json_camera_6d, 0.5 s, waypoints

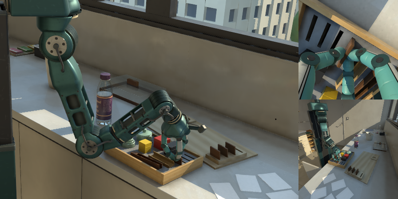R 91 198 1596, 2 91 42, -71 31 -63, 2, tips 0 -14 153, 6 3 151, -6 3 152. Base. Camera 1663, 7 -94 -35
{"arm": {"position": [0.091, 0.198, 1.596], "rotation": [0.704, 0.287, -0.650, -0.710, 0.310, -0.633], "gripper": 0.002, "thumb": [0.000, -0.014, 0.153], "index": [0.006, 0.003, 0.151], "middle": [-0.006, 0.003, 0.152]}, "base": [0.000, 0.000, 0.000]}

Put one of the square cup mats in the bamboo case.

{"arm": {"position": [0.090, 0.203, 1.599], "rotation": [0.704, 0.287, -0.650, -0.710, 0.309, -0.633], "gripper": 0.000, "thumb": [0.000, -0.001, 0.147], "index": [-0.006, -0.004, 0.143], "middle": [0.007, -0.004, 0.144]}, "base": [0.000, 0.000, 0.000]}
